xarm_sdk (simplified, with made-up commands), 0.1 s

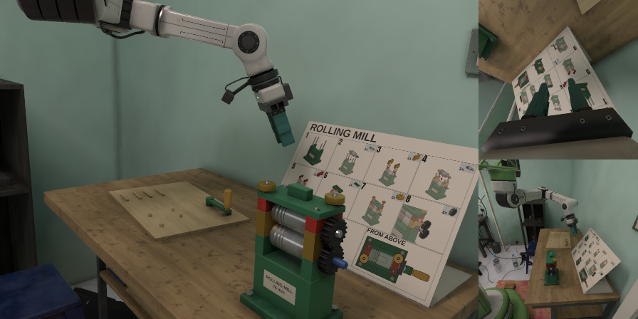R 691 -298 241, 8 -38 -92, 95 30 -4, 39. Base. Camera -203 -350 393, 96 17 -23, 18 -98 4
arm.set_servo_cartesian([690.9, -298.0, 240.5, -177.2, 22.9, 108.8])
arm.set_gripper_position(350)
base.move(0.0, 0.0, 0.0)

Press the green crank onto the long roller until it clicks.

arm.set_servo_cartesian([713.8, -288.1, 235.0, -168.6, 22.0, 125.1])
base.move(-0.1, 0.0, 0.0)
